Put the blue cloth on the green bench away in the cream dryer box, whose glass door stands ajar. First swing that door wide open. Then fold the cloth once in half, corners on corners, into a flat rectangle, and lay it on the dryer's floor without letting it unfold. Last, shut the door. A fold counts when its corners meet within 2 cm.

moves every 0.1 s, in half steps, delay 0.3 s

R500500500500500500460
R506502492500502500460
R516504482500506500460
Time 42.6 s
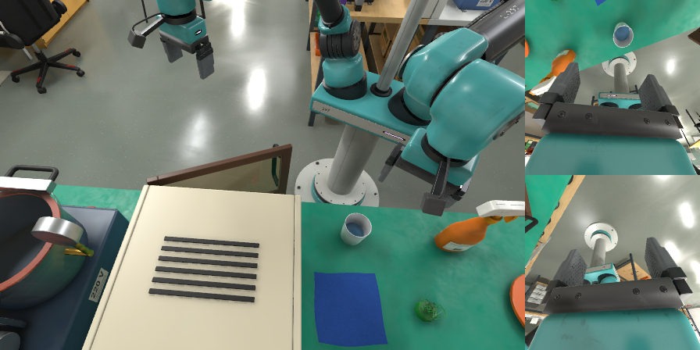C556 R460597395499600500420499560094 L570608316500600501420500561094

R529506463500512500466
R543508446500518500500
R554510434500522500500
R559512427500524500500
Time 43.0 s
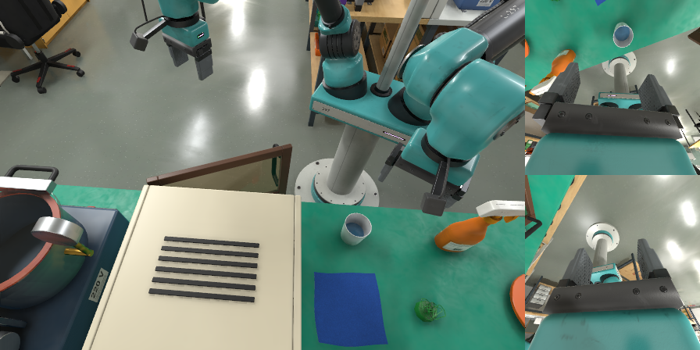C556 R463597391499600500423499564063 L570608316500600501420500561094

R562512425500524500500
R561512426499524498500
R559512427499524498500
R559512424502524499500
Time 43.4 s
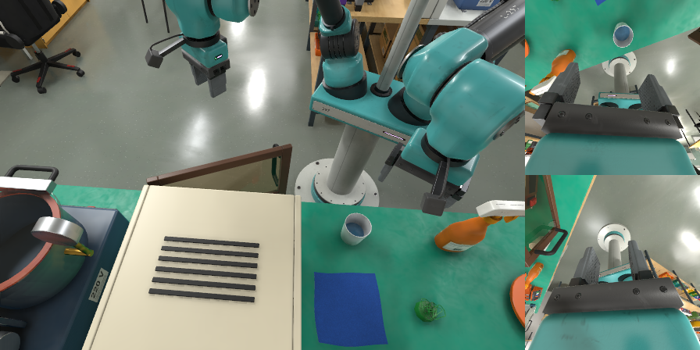C556 R476600375499600500436499577047 L570608316501600501420500561094

R561512426502524499500
R562512425499524498500
R556512430498524501500
R553512432500522500500
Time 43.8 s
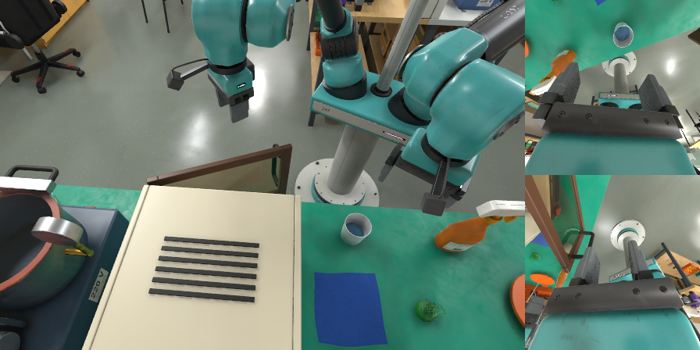C556 R490602359500600501452499587047 L570608316500600501420500561094

R545510444500516500500
R530506464500512500500
R517502480
R505502493499502498500
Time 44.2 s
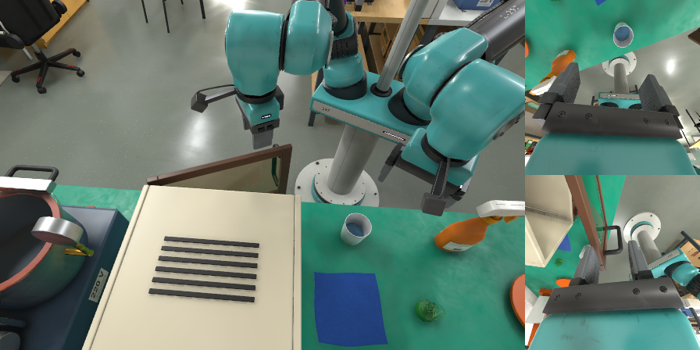C556 R501605345500600501466499594047 L570608316500600501420500560094

hold
hold
R500502500 L500500500500500500465
R498518501 L497504497500502500500
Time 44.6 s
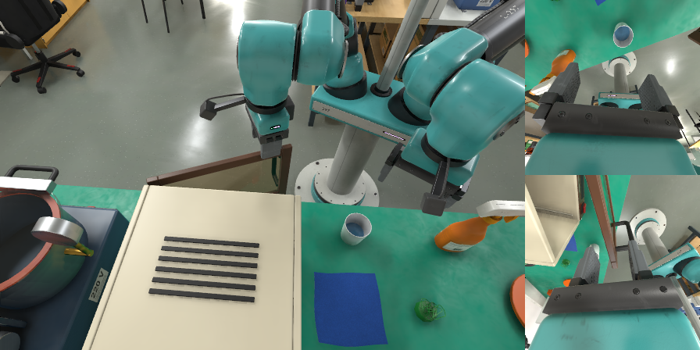C556 R504605342500600500469500595047 L570608316500600501420500561094

R498536504 L496508493500506500500
R499550508 L494514489500508500500
R495552519500496500500 L493518488500510500500
R483538548500486500500 L490524482500514500500
R471518574498474501500 L489528481500518500500
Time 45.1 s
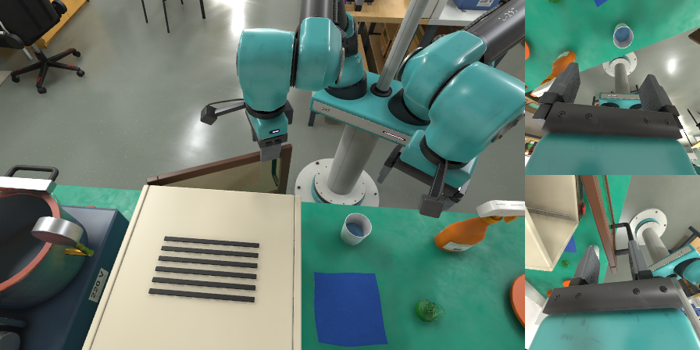C556 R503611343500600500469500595047 L570609315500600501422500563094

R462506579498468501500 L486532477500520500500
R460500570500466500500 L485532476498520501500
R456498563502464499500 L487532475498520501500
R453498560500462500500 L488532476500520500500
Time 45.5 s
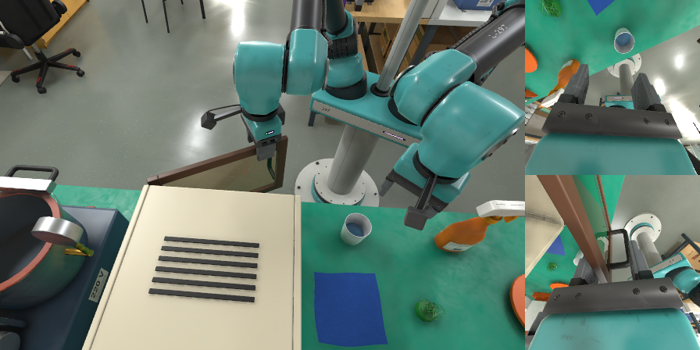C556 R499618355500600500456500590047 L567615312501600501430500572059

R448500556500464500500 L486534477500520500500
R443500553500464500500 L486532477500520500500
R442500546500464500500 L486532477499520498500
R438500544500464500500 L487534475499520498500
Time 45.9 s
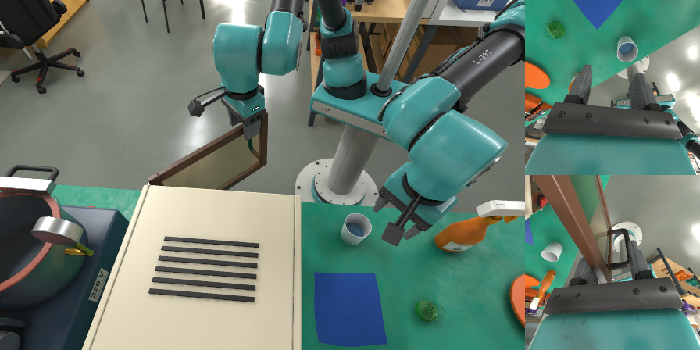C556 R489618369500600500433500574047 L565622306500600501442499582059

R435500538500464500500 L487532475500520500500
R432500534500464500500 L487534475500520500500
R431500529500464500500 L486532477498520501500
R427500525500464500500 L485534476498520501500
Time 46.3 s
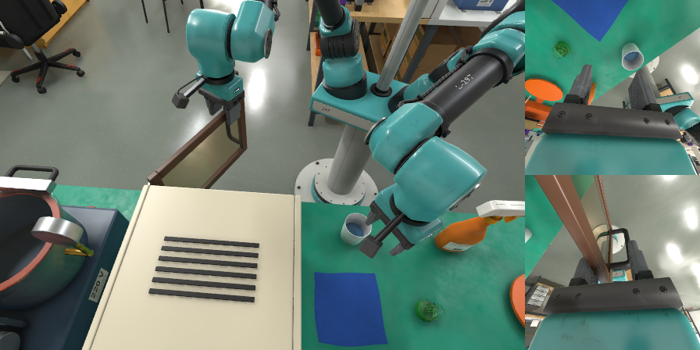C556 R475618379500600500415500553047 L562629301501600501455500590059

R426500520501464502500 L485532476500520500500
R423502514500464503500 L485534476500520500500
R424502509498462501500 L488536476500520500500
R426500505500464500500 L488540476500520500500
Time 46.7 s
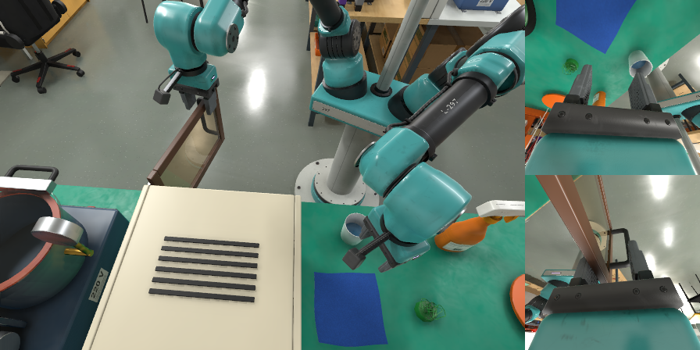C556 R460618385501600500404501527047 L559636296500600500470500595059

R429500499500466500500 L490544475500520500500
R432498494498468501500 L491548474500518500500
R452484496498476501500 L494552474498516501500
R475464498501484502500 L496554477498514501500
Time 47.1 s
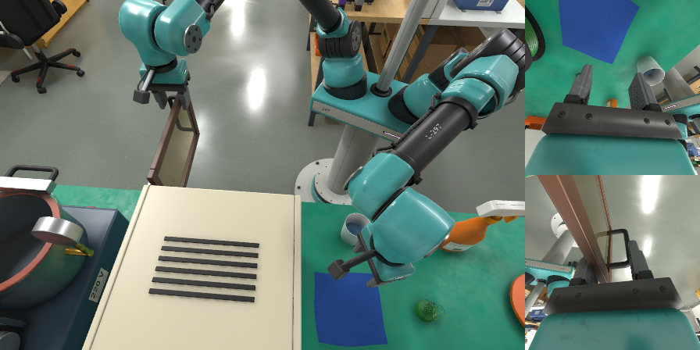C556 R443617386501600500400501500047 L556645290500600501485499599059

R496446498501492502500 L499550480500512500500
R503440497498498501500 L497550481500510500500
R482450494492500509500 L500540484500508500500
R455470490488500517500 L498532488499506498500
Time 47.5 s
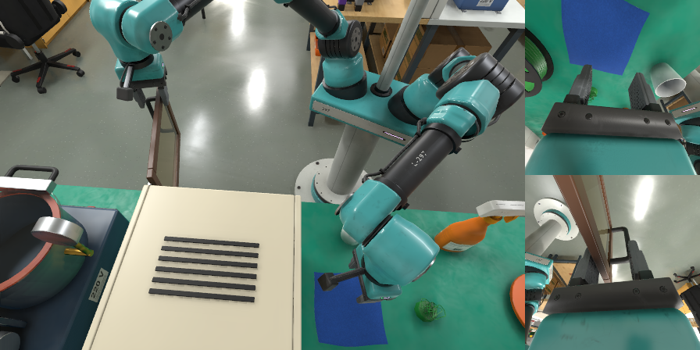C556 R434612385500600500401500483047 L555656285500600500497500600059

R454484492487500516500 L498522491497504500500
R465492493489500512500 L499516496500504500500
R481496495494500508500 L500506497
hold
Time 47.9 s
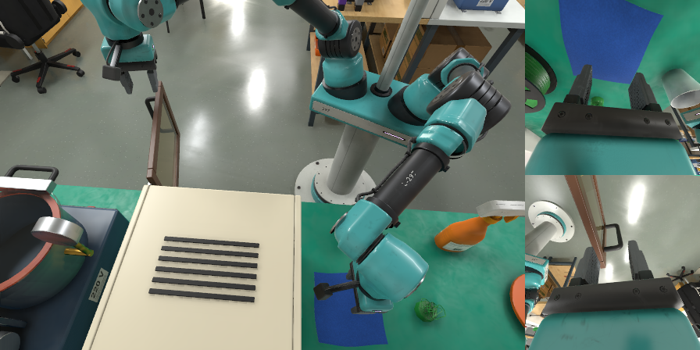C556 R429603384492600494402491483047 L554665282500600500503500600059

hold
hold
L500518497
L499538496
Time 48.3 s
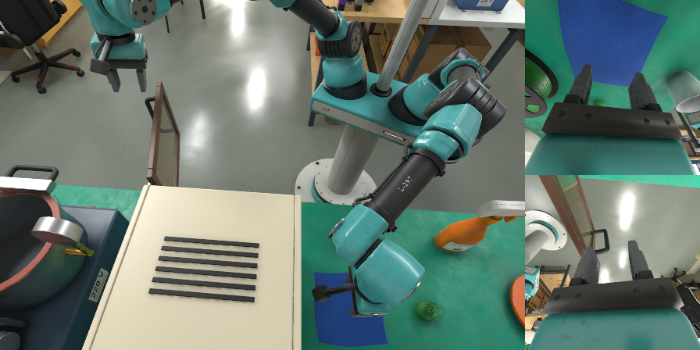C556 R425602383488599490402486483047 L554666281500600500504500600059

L501554494
L499558493
L499554493500498500500
L497540497
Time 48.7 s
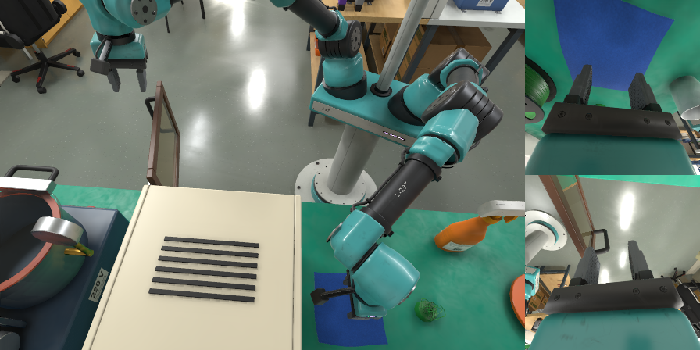C556 R425602383488599490402486483047 L554673281500600500504500600059

L499520498
hold
hold
hold
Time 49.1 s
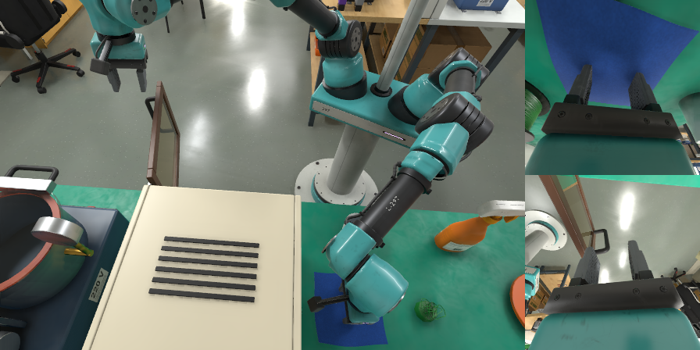C556 R425602383488599490402486483047 L554682280500600500503500600059

L500502500
L503504500500498500500
L503506500
L503506500
L500508500
L500508500
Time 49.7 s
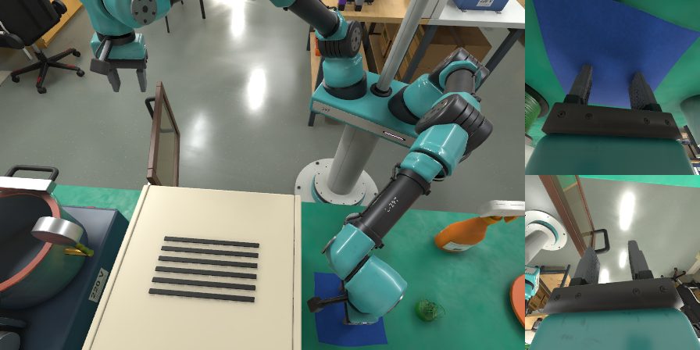C556 R425602383488599490402486483047 L555683280500600500502500600059

hold
hold
hold
hold
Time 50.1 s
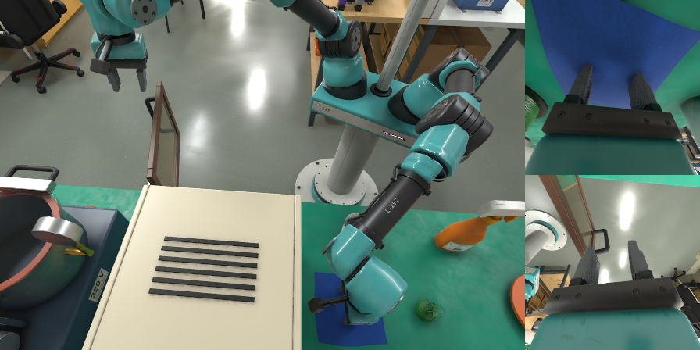C556 R425602383488599490402486483047 L555683280500600501502499600059

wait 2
L500508500498500501490
L500508500498500501490
L500506500500500500490
L502506499499500498490
L502508499499500498490
L500508500500500500490
L500508500500500500490
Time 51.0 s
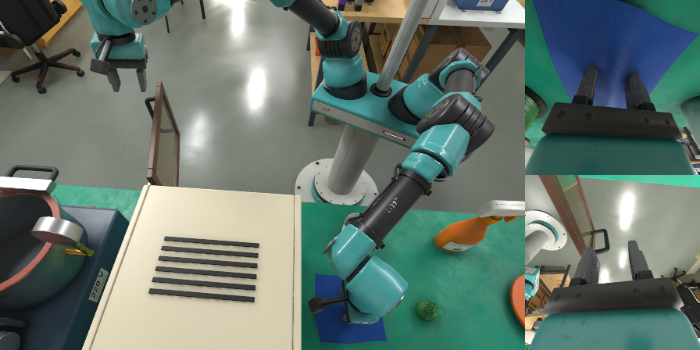C556 R425602383488599490402486483047 L555683280500600501502499600042

L500506500498500501490
L500506500500500500490
L500508500500500500490
L500508500500500500492
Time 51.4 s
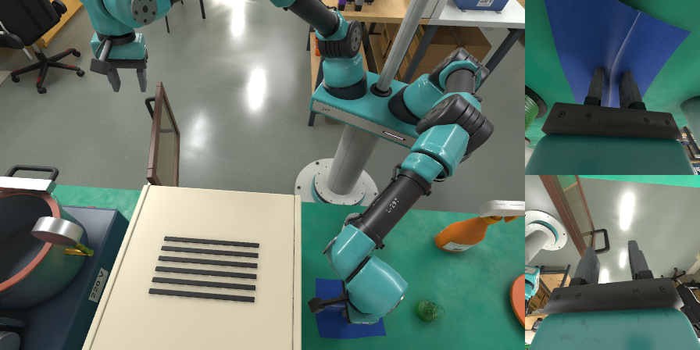C556 R425602383488599490402486483047 L555683280500600501502499600022

L500506500500500500495
hold
L500508500
hold
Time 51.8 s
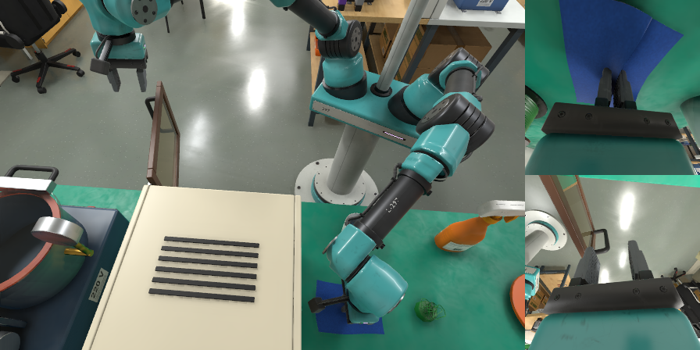C556 R425602383488599490402486483047 L555683280500600501502499600004

hold
hold
L500506500
hold
L500508500
hold
hold
hold
L500506500
hold
hold
L500508500
hold
hold
hold
L500506500
hold
hold
L500508500
hold
hold
hold
L500506500
hold
hold
L500508500
hold
hold
hold
L500506500
hold
hold
L500508500
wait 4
L500484500
L501466502
L500444503
L499432506
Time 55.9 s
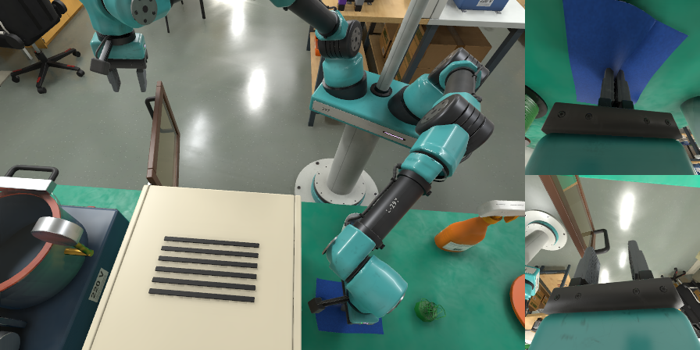C556 R425602383488599490402486483047 L555682280500600501502499600002

L500426516
L501438526
L502454540
L503476550
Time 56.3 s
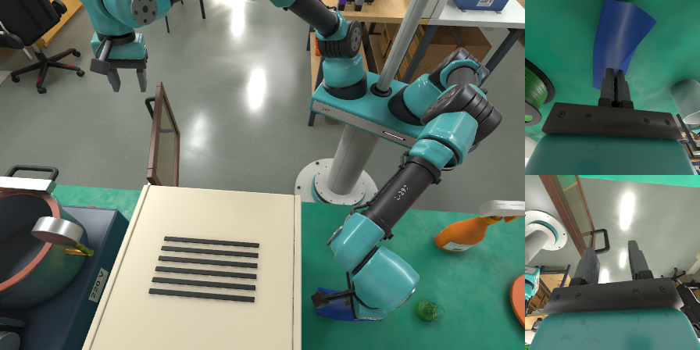C556 R425602383488599490402486483047 L555668281500600500502500600002

L502496553
L503516544
L500528513500500500500
L499532483
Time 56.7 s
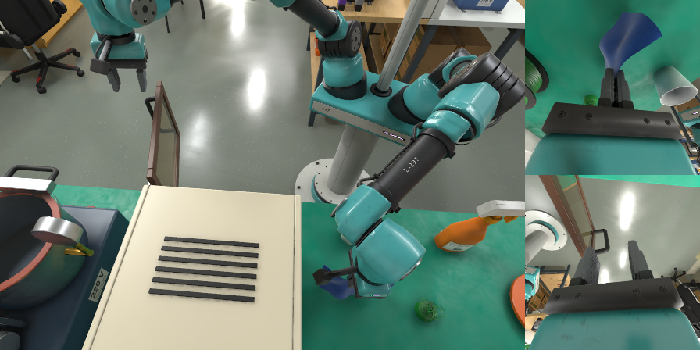C556 R425602383488599490402486483047 L555662291500600500502500600002

L498534463497500500500
L498530454494500499500
L499530452493500501500
L498530454493500501500
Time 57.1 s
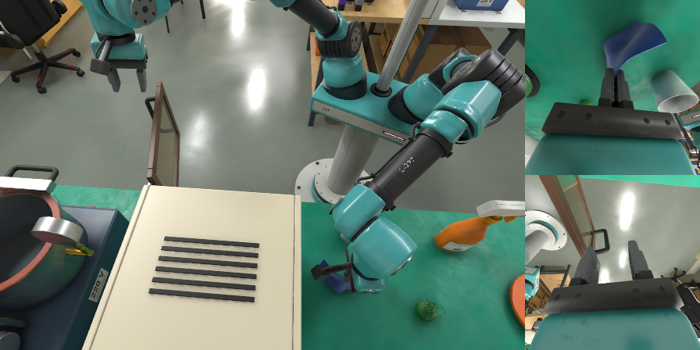C556 R425602383488599490402486483047 L555669290500600499502501600002

L498534457490500501500
L498534460487500500500
L500528466487500500500
L498524473490500501500
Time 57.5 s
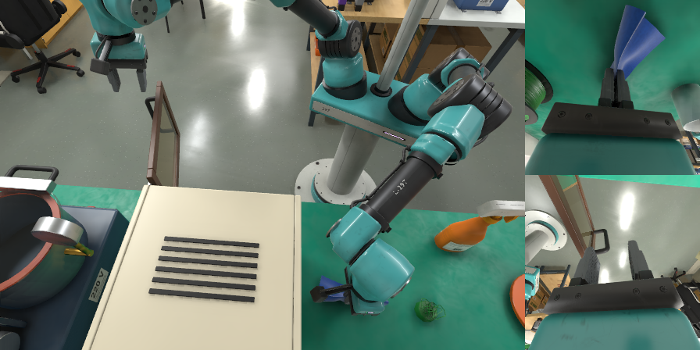C556 R425602383488599490402486483047 L555676279500600494502506600002

L500514484
L499506496497500500500
hold
L500500500
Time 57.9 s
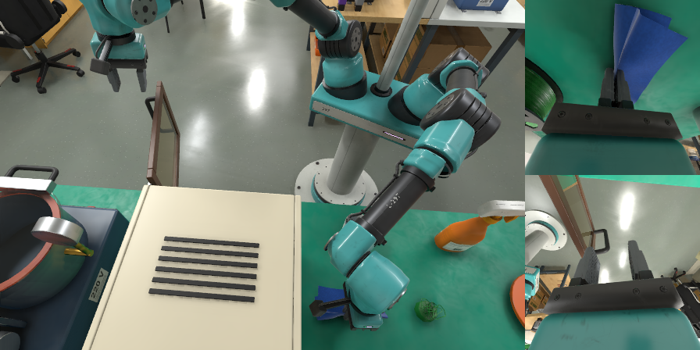C556 R425602383488599490402486483047 L555681274500599487502513599002

hold
L501498502
L499486508503500500500
L500472516507500499500
L501458523510500499500
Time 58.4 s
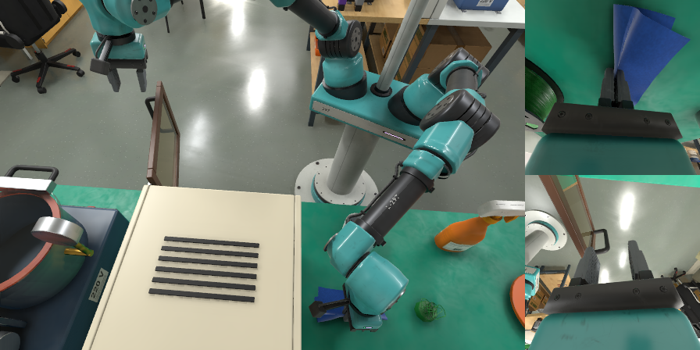C556 R425602383488599490402486483047 L555681274500599486502514599002

L502448530513500500500
L501442533510500499500
L501442536510500499500
L501442533507500499500
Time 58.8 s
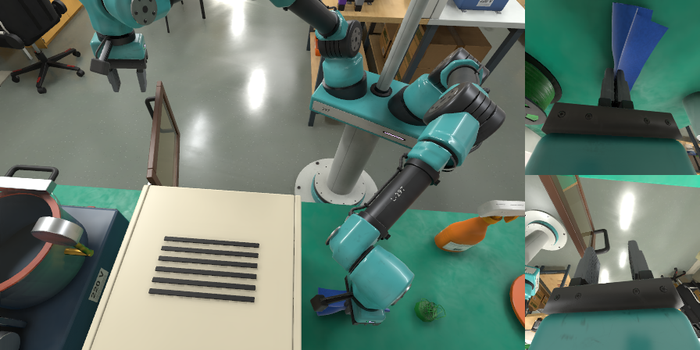C556 R425602383488599490402486483047 L555672278500600493502507600002

L501446533506500501500
L502456527506500501500
L501470517504500499500
L499486508
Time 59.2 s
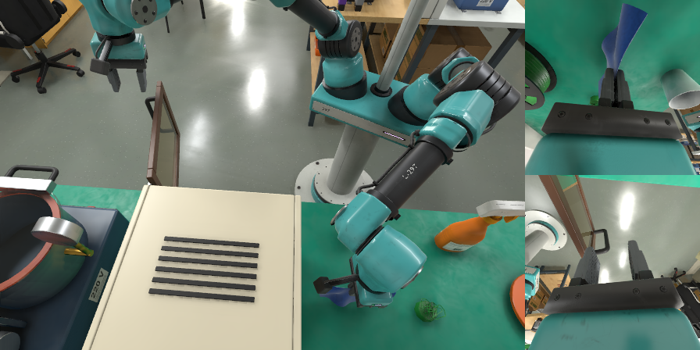C556 R425602383488599490402486483047 L555659286500600498502502600002

L500496503
hold
hold
hold
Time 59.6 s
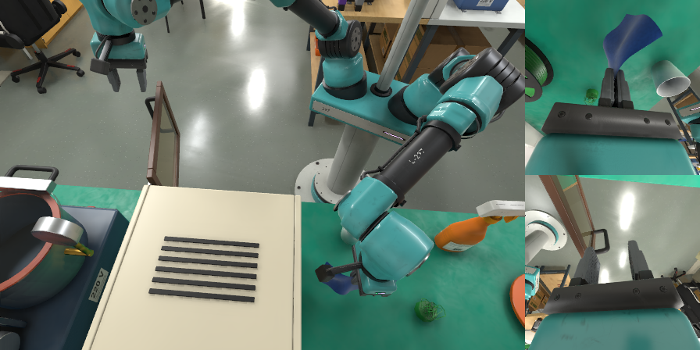C556 R425602383488599490402486483047 L555655288500600500502500600002

hold
hold
hold
hold
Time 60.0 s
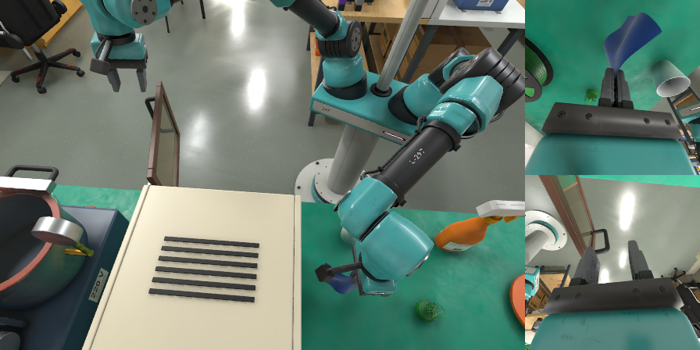C556 R425602383488599490402486483047 L555655288500600500502500600002

hold
hold
hold
hold
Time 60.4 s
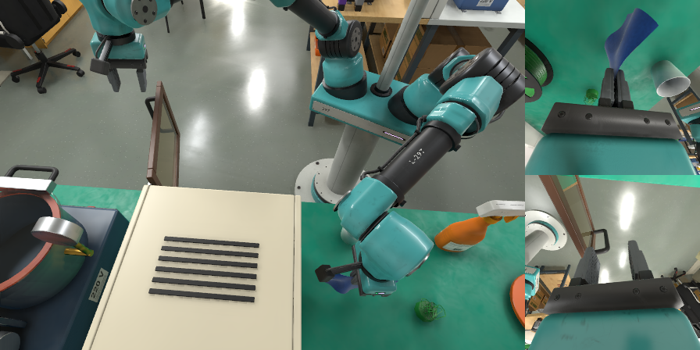C556 R425602383488599490402486483047 L555655288500600500502500600002

hold
hold
hold
hold
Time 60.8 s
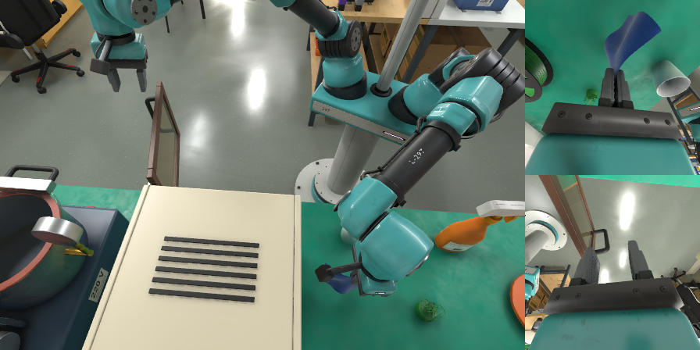C556 R425602383488599490402486483047 L555655288500600500502500600002

hold
hold
L499500506507500499500
L499502511516500500500
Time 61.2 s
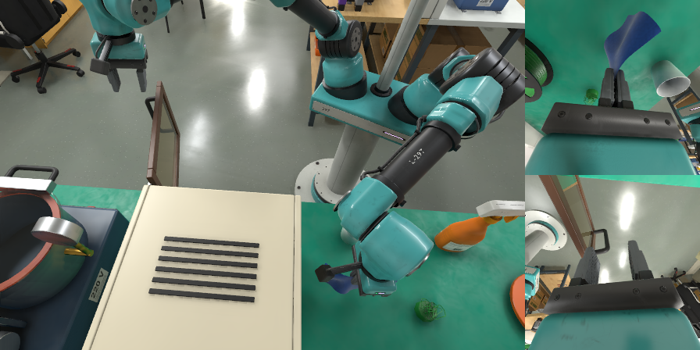C556 R425602383488599490402486483047 L555655288500600500502500600002

L501506520526500499500
L502504524531500500500
L502506527536500499500
L502504527537500498500
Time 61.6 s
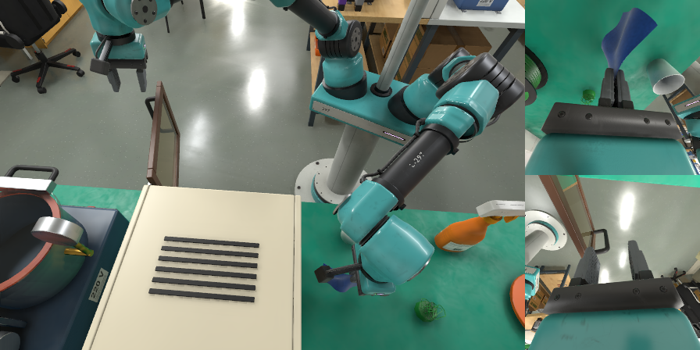C556 R425602383488599490402486483047 L555656291500599511502489599002

L500506528537500498500
L502504527536500499500
L501504520527500498500
L502502514517502499500
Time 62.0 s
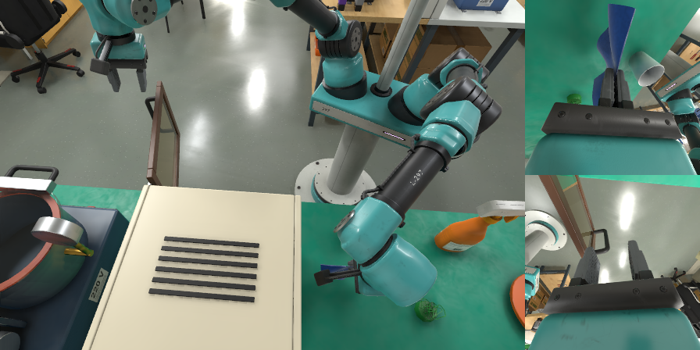C556 R425602383488599490402486483047 L555657297501593537502463593002

L502502509510502499500
hold
hold
L500500500
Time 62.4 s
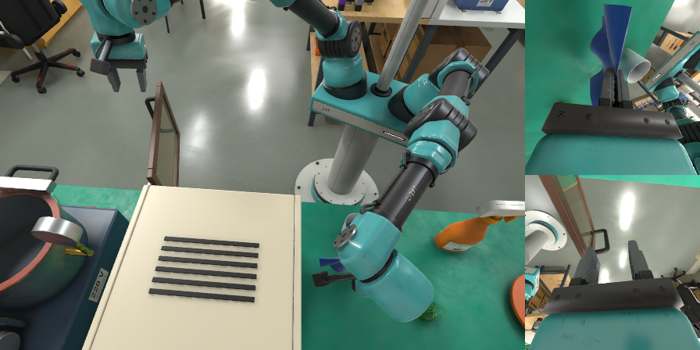C556 R425602383488599490402486483047 L555657300502587550503450587002

hold
hold
hold
hold
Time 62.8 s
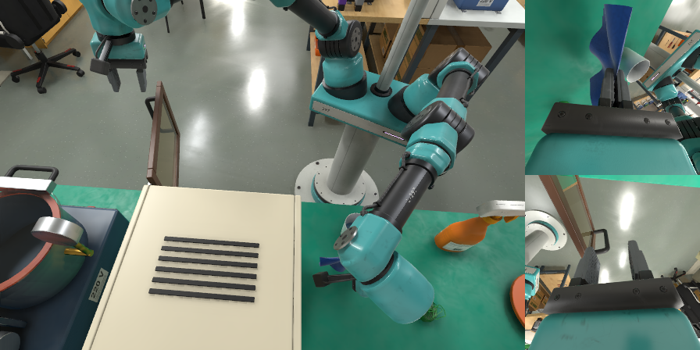C556 R425602383488599490402486483047 L555657300502586550502450586002

hold
hold
hold
hold
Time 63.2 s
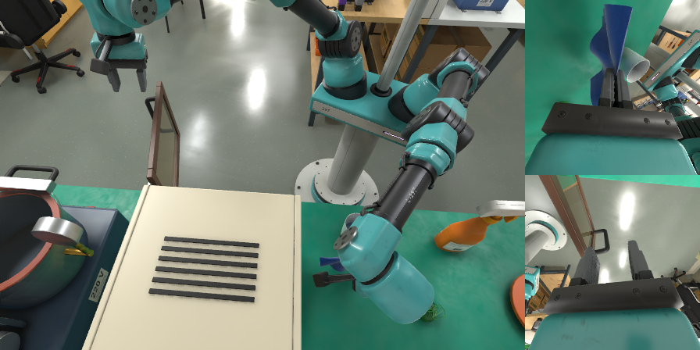C556 R425602383488599490402486483047 L555657300502586550502450586002

hold
hold
L498506501493498501500
L498512504487498500500
L501516510480500501500
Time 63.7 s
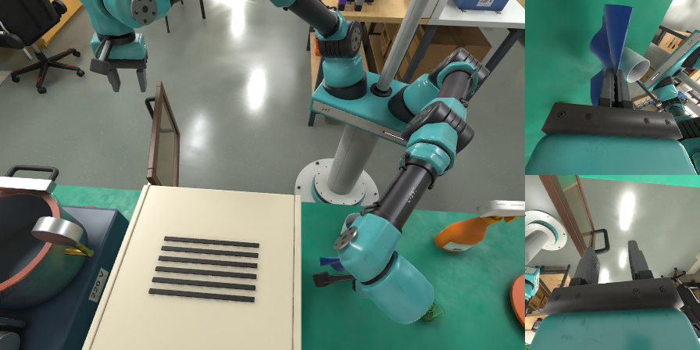C556 R425602383488599490402486483047 L555657300502586550502450586002

L501524510476500502500
L502524499478500502500
L499528483484500500500
L498528470489500499500
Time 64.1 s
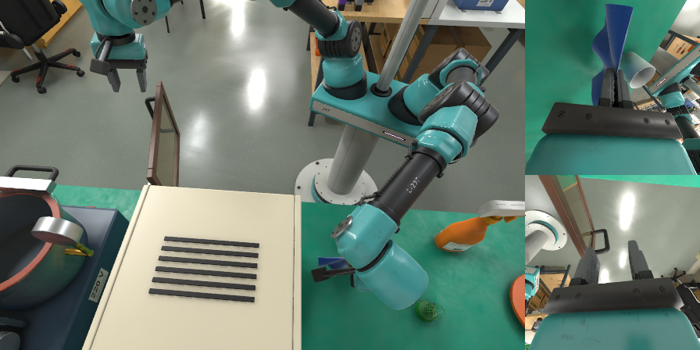C556 R425602383488599490402486483047 L555661302501593538502462593002

L499528464493500501500
L499530462493500501500
L498530460493500501500
L498530463493500501500
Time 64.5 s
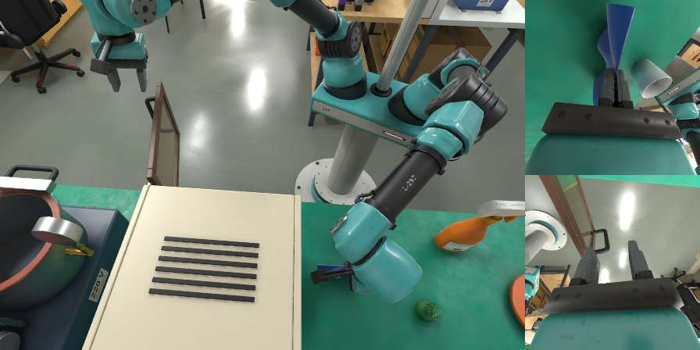C556 R425602383488599490402486483047 L555667296501595530502470595002

L499530464493500501500
L499530467491500502500
L498530470491500502500
L498528473493500501500
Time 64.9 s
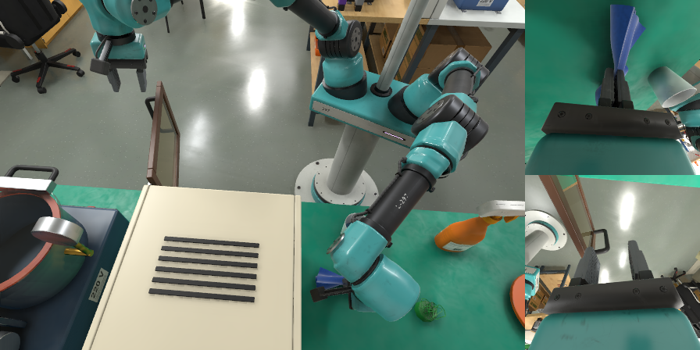C556 R425602383488599490402486483047 L555674288500597525502475597002

L499524477493500501500
L500512487
hold
hold
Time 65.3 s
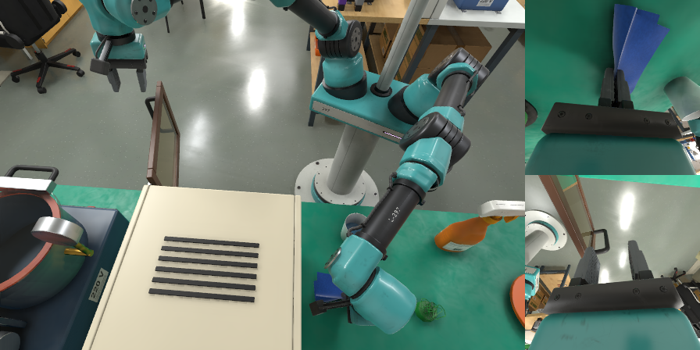C556 R425602383488599490402486483047 L555680282499598519503481598002

hold
hold
L504500499499500496500
L512500498499500490500
L520500499499500483500
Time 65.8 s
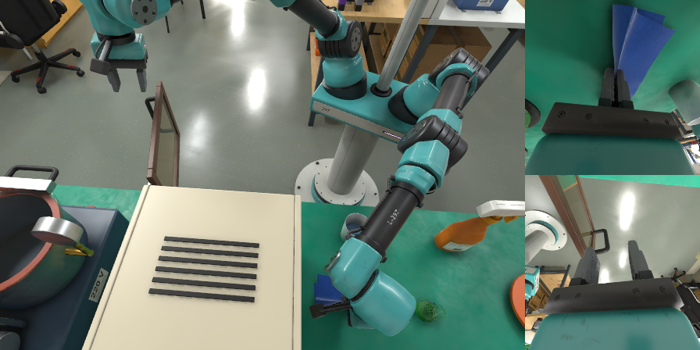C556 R425602383488599490402486483047 L555680282499598518503482598002

L526500499496500480500
L528500500496500477500
L527500498496500477500
L521502501497500481500
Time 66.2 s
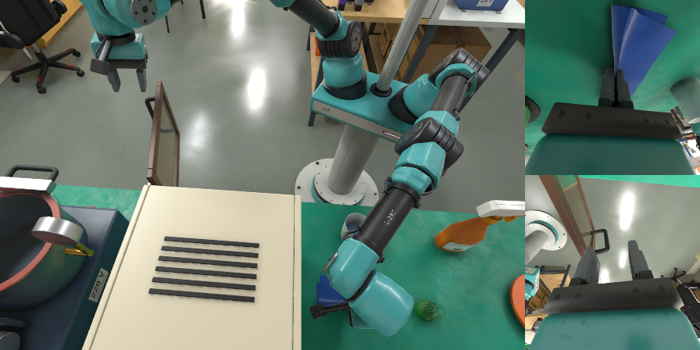C556 R425602383488599490402486483047 L558680281508598517501482598002

L514500501498500488500
L507500499
L502500499500500497500
hold
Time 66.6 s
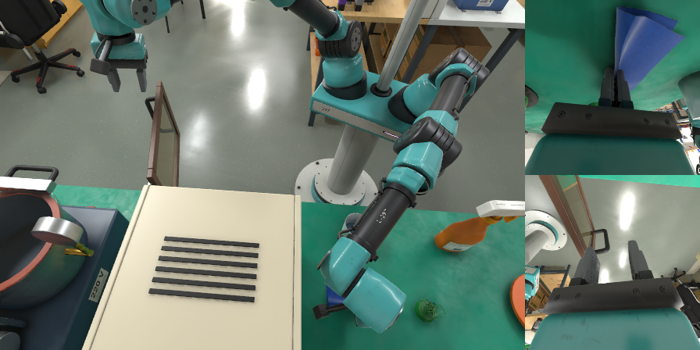C556 R425602383488599490402486483047 L563680281523596515499485599002

hold
hold
hold
L500482503498502507500
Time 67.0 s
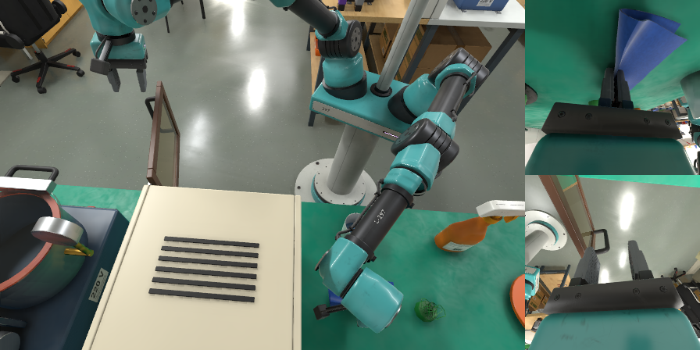C556 R425602383488599490402486483047 L564680281525596515498485599002

L497464505493502514500
L494442508490500519500
L490434513489502522500
L492424515488502523500
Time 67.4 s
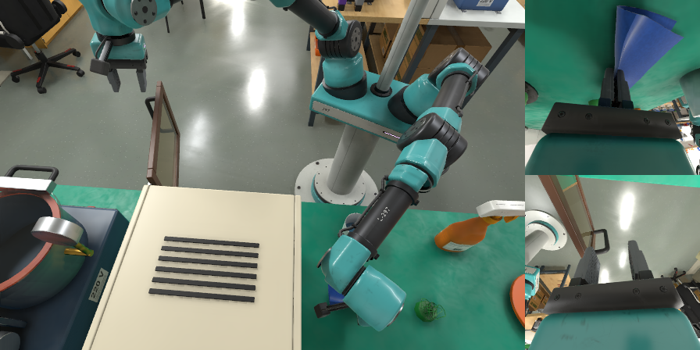C556 R426602383488599490402486483047 L563676282520597513500487599002

L492426515487502519500
L492440512490500513500
L494458508493498511500
L495478504497484505500
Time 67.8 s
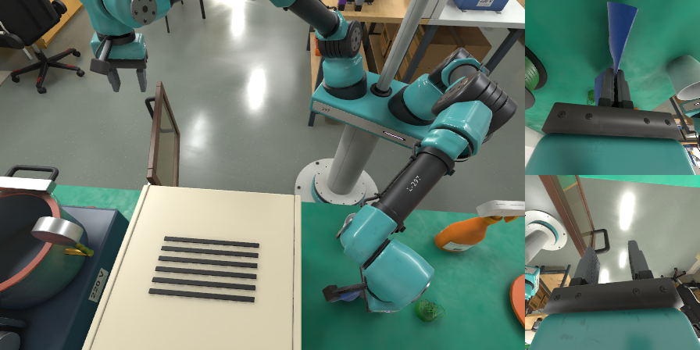C556 R425602383488599490402486483047 L561661285505600503502496600002

L498492501498468501500
L500500500500452500500
L500500500501438502500
L500500500501422502500
